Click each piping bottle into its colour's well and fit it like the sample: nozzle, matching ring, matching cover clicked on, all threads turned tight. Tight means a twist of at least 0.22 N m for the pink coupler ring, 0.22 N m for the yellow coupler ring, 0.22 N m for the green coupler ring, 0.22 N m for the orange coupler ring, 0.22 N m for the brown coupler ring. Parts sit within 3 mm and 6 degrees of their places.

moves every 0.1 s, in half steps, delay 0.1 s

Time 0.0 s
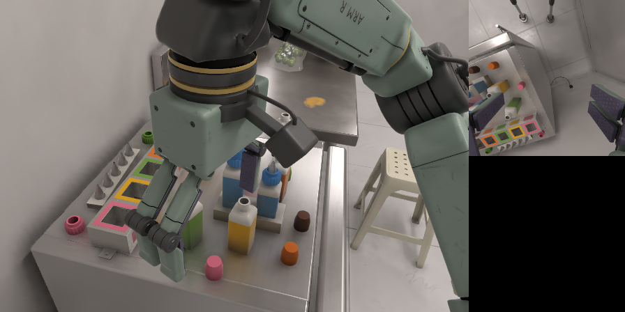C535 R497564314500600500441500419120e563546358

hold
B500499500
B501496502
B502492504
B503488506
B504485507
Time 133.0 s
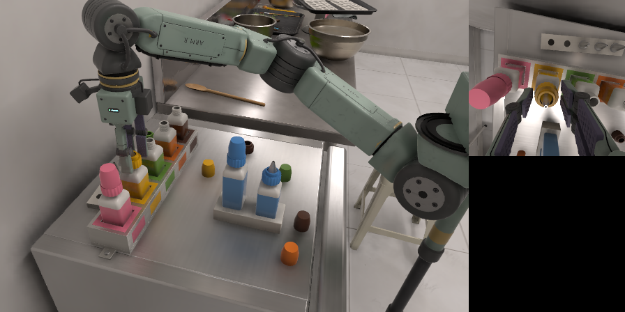C535 R456599389500600500489500599044e531568430

R500500500500392500500e501496498
R500500500500396500500
R500500500500396500500
R500500500500394500500e497506501
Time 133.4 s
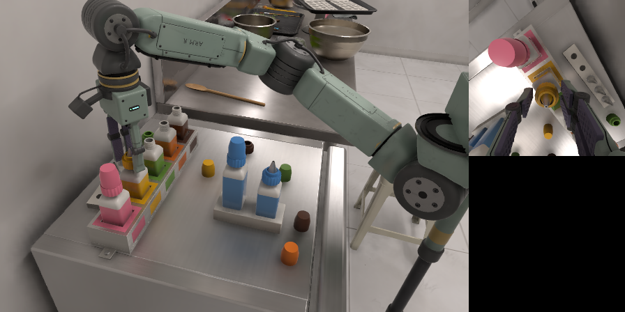C535 R456599389500600500421500562044e531568430

R500500500500392500500e504490500
R500500500500396500500
R500500500500392500500
R500500500500394500500e498502499
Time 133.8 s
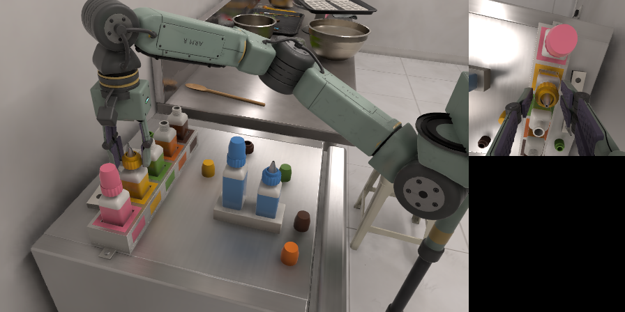C535 R456599389500600500401500487044e531568430

R500500500500394500500e506488499
R500500500500394500500
R500500500500394500500
R500500500500394500500
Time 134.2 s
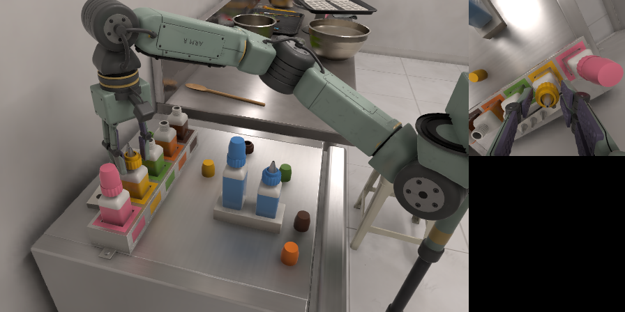C535 R456599389500600500440500420044e531568430

R500500500500394500500e504492500
R500500500500396500500
R500498500500404500483
R500500500500446500500
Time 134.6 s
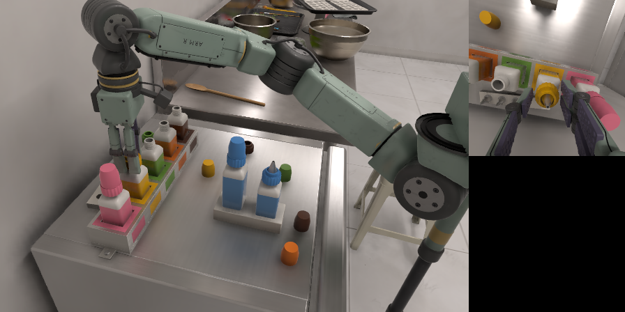C535 R456599389500600500515500401044e531568430

R500500500500500500500
R500500500500550500500
R500500500500588500500
R500500500500602500500e510478499
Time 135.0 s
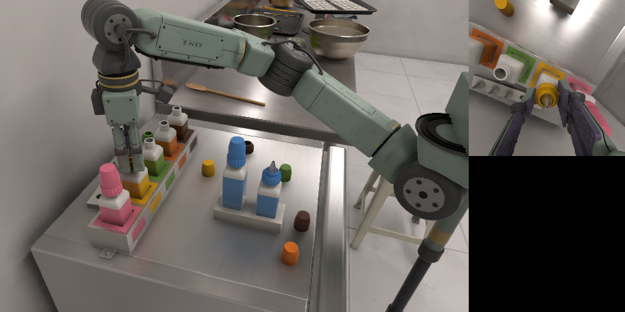C535 R456599389500600500504500400034e531567430

R500500500500604500500
R499500502500606500490
R499500502500608500500
R500500500500606500500
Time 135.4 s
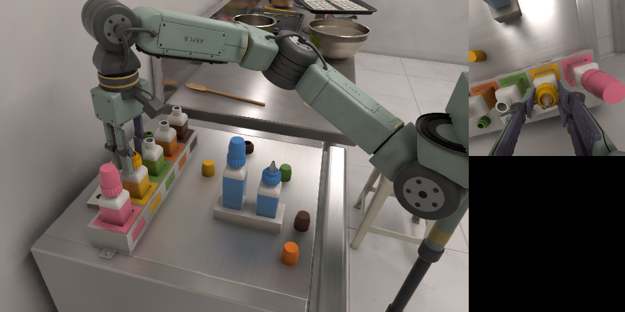C535 R456599389500600500431500427034e533563430

R500500500500604500500
R500500500500606500500
R501498503500606500500
R502498501500606500500
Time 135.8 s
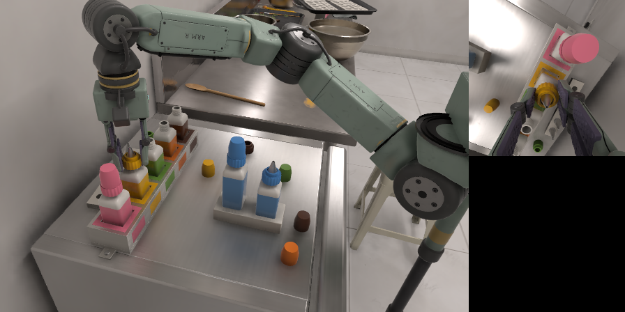C535 R456599389500600500400500498034e535559429

R502498501500606500500e504490498
R500498500501604498500e499498497
R502498501501604498500
R502498501500606500500e499502502
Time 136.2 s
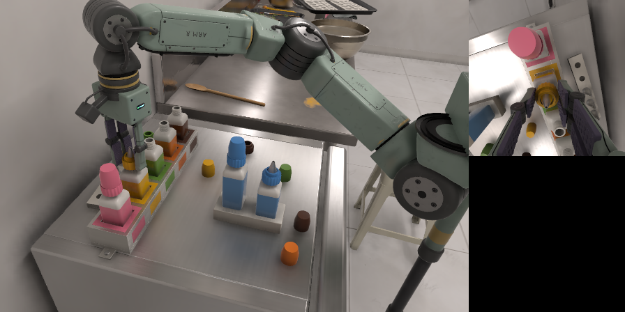C535 R456599389500600500428500569034e535557428

R502498501500608500500
R502498501500606500500e499498497
R502498501500606500500e497506501
R502498501500606500500
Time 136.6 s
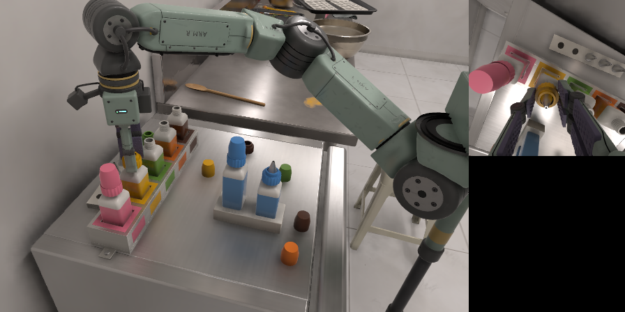C535 R456599389500600500499500600034e535558429

R502498501500606500500e500500500
R502496501500606500500e497504501
R500496500500606500500
R500496500500606500500e500502500
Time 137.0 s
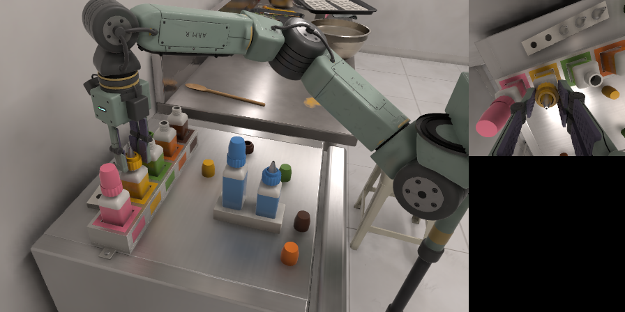C535 R456600389500600500570500571034e535557428

R502496501500606500500
R500496500500604500500e503496499
R500496500500608500500e499506502
R500496500500604500500
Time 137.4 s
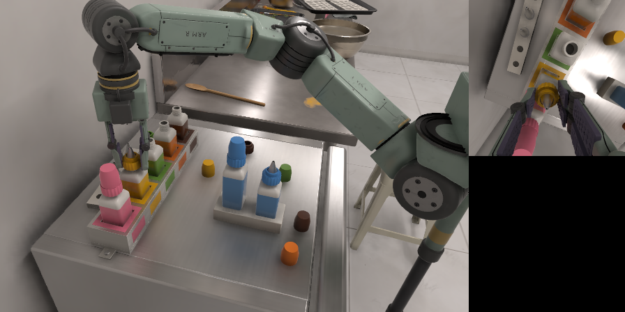C535 R456600389500600500600500499034e535558429

R500496500500600500500
R500496500500562500500
R500496500500522500500
hold
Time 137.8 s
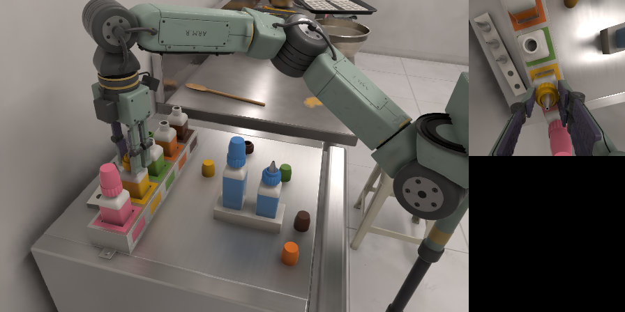C535 R456600389500600500584500445034e536556428

hold
R500496500500494500510
R500498500500482500500
R500502500500448500500
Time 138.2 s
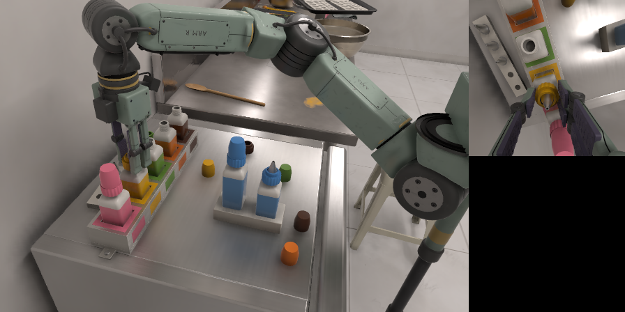C535 R456599389500600500585500448038e536556428

R500504500500412500500
R500502500500396500500
R500500500500394500500
R500500500500394500500e491524506
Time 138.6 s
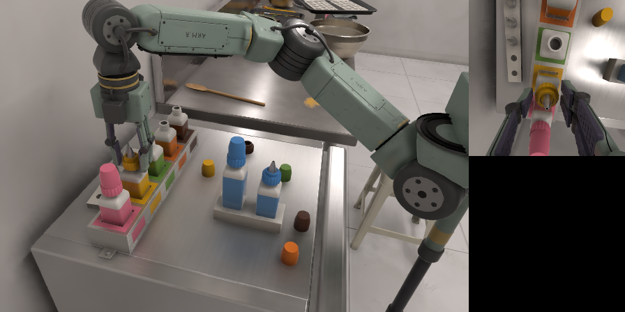C535 R456600389500600500600500509044e534560429

R500500500500394500500
R500502500500394500500
R500500500500394500500
R500500500500396500500
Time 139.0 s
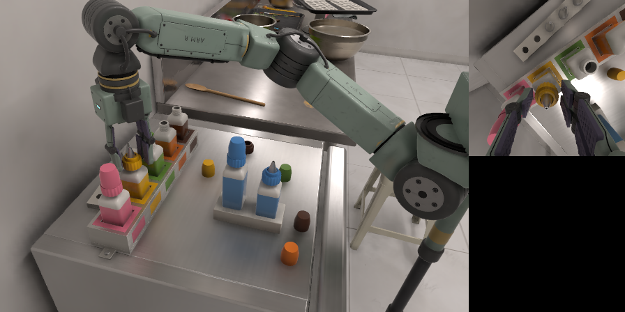C535 R456600389500600500563500578044e532565430

R500500500500396500500
R500500500500394500500
R500500500500394500500
R500500500500392500500
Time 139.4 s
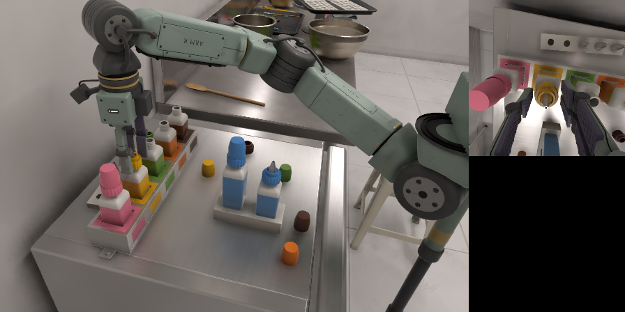C535 R456600389500600500490500599044e531568430

R500500500500392500500e502498501
R501500498500396500500
R502500501500396500500
R500502500500394500500e498504499
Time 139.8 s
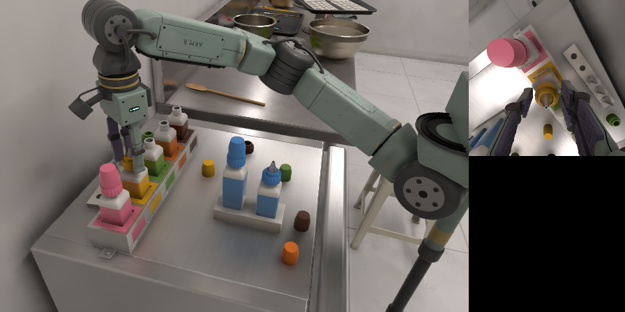C535 R456599389500600500421500562044e531569431

R500500500500394500500e504490498
R500498500500394500500
R500500500500394500500
R500502500500394500500e497504501
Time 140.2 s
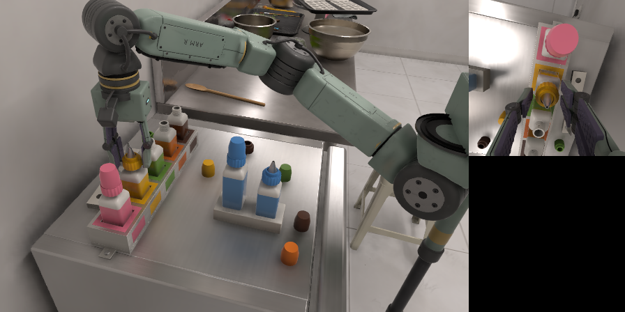C535 R456599389500600500401500486044e531569430

R500500500500396500500e504488500
R500498500500394500500
R500500500500392500500
R500502500500394500500
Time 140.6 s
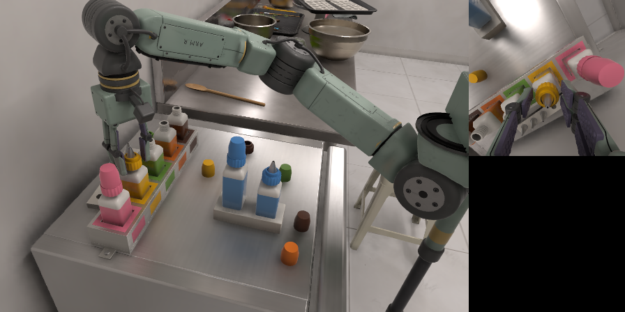C535 R456599389500600500440500420044e531569430

R500500500500394500500e504488498
R500498500500394500500
R500498500500404500483
R500502500500448500500
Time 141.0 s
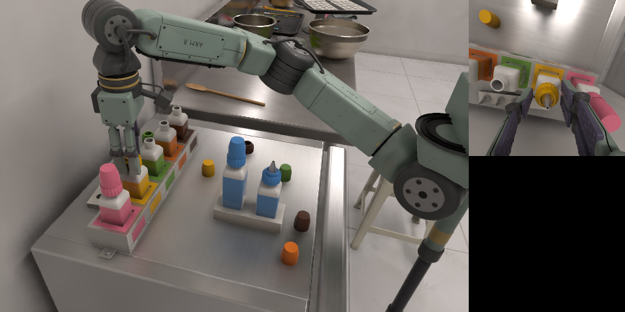C535 R456599389500600500515500401044e531568430

R500502500500500500500
R500500500500552500500
R500498500500588500500
R500498500500604500500
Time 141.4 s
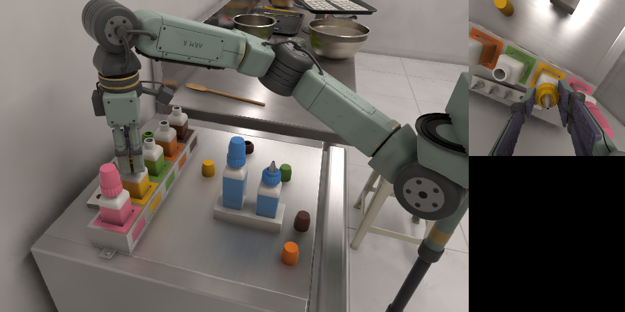C535 R456600389500600500504500400034e531568430

R500498500500608500500
R500498500500608500490
R500498500500606500500
R499498502500606500500e509474496
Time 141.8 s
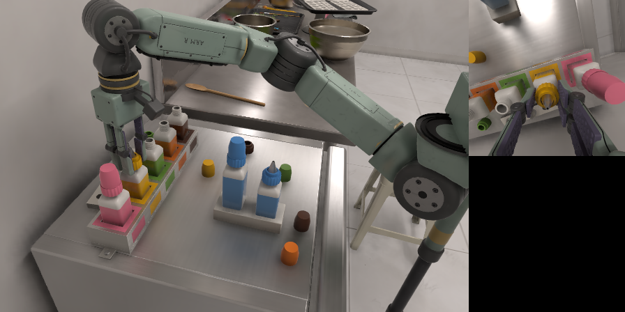C535 R456600389500600500431500428034e533564430

R499498502500608500500
R499498502500608500500
R499498502500606500500
R499498502500606500500
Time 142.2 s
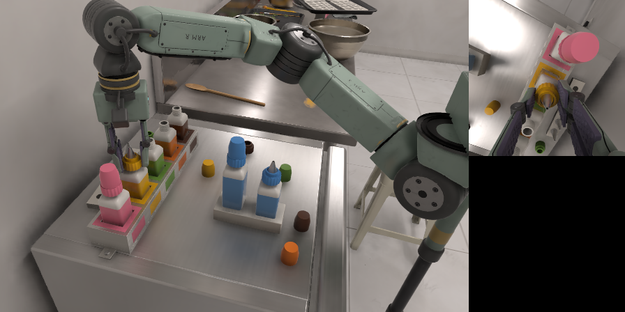C535 R456600389500600499400500500034e535559429

R499498502501604498500e500496496
R501496503501594498500
R501496503501578498500
R501496503500562500500
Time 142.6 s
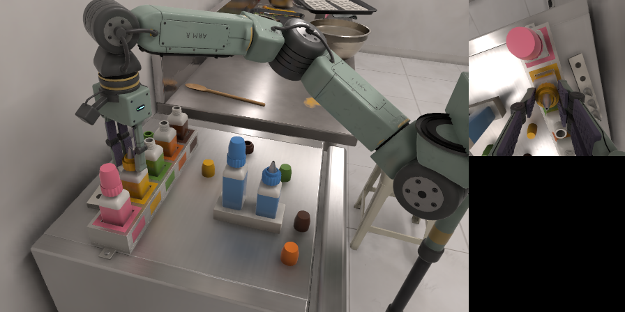C535 R456600389500600500425500566034e535557429

R499496502500546500500
R501498503502526501500
R502498501503512499500
hold
